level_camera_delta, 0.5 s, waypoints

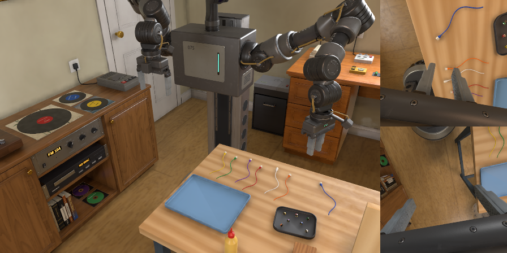R -152 467 1082, 0 100 0, 84 0 -54, 110. L 394 632 887, 0 100 0, -83 0 -56, 32. Camera 1581, -2 51 86, 100 5 0

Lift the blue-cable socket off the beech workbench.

R500500500 L536591506500567500494
